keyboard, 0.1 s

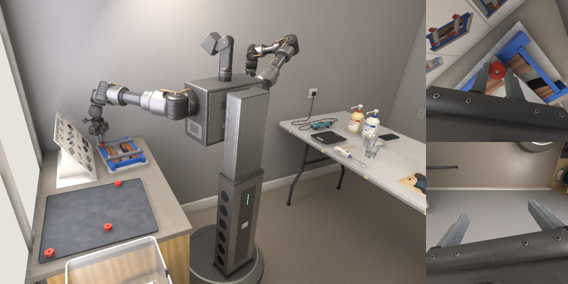R 268 569 1877, 0 100 0, -78 0 -62, 110. L -643 788 1497, 0 100 0, 43 0 90, 29. Base. Camera 869, 2 45 89, 100 -4 0

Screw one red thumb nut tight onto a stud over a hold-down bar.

L> x6
